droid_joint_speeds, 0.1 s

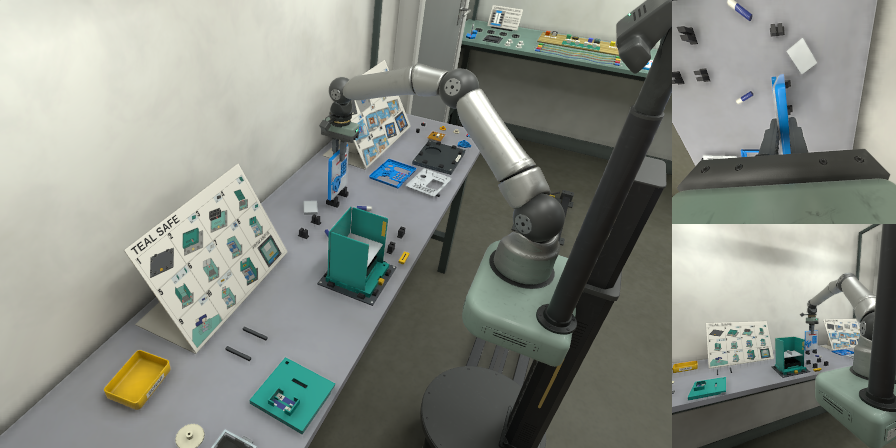R joints 31 51 30 65 -25 70 -92, 670 -178 171, 0 0 -100, 100 -1 0, 13. Torso joints 522. Camera 50 1105 989, 35 -71 -61, -89 -46 3

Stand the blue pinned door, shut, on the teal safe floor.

[0.25, -0.29, 0.31, 0.37, -0.12, 0.03, 0.14, 1.00, -0.007]
